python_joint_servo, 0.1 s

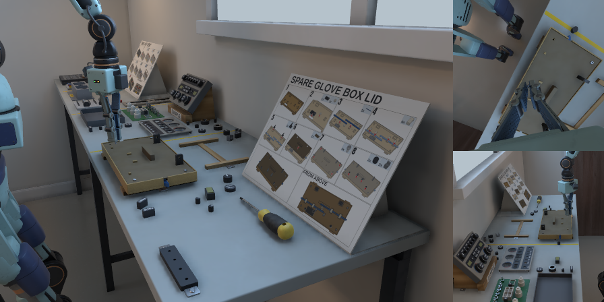R joints 19 12 3 139 -1 29 -148, 326 -86 106, 0 0 -100, 72 69 0, 8. Torso joints 418. Base. Camera 143 -1172 422, 41 85 -33, 90 -44 -1
arm.servo_j([0.337, 0.216, 0.057, 2.424, -0.026, 0.502, -2.590])
arm.gripper.move(0.008)
torso.move(0.418)
base.move(0.000, 0.000, 0.000)

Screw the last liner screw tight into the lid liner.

arm.servo_j([0.253, 0.200, 0.166, 2.453, -0.050, 0.497, -2.660])
arm.gripper.move(0.000)
